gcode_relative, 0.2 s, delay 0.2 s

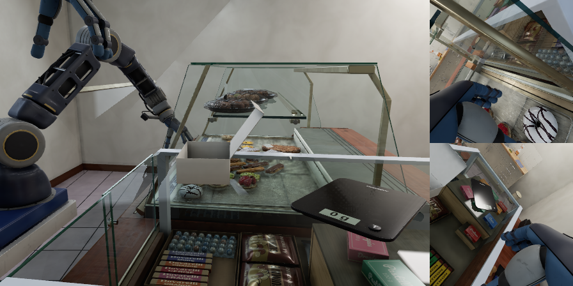R 547 -142 517, 0 0 -100, 100 0 0, 81, tips 13 -10 103, 18 89 104, 3 90 105, -11 90 102. L 518 564 203, 0 0 -100, -95 32 0, 81, tips 13 10 103, 18 -89 104, 3 -89 105, -11 -90 102. Camera 799 -561 492, -12 97 -23, 99 12 0

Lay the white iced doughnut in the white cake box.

T2 G91 G1 X12.5 Y0.9 Z-37.7 A0.0 B-0.2 C-2.2 S80.6
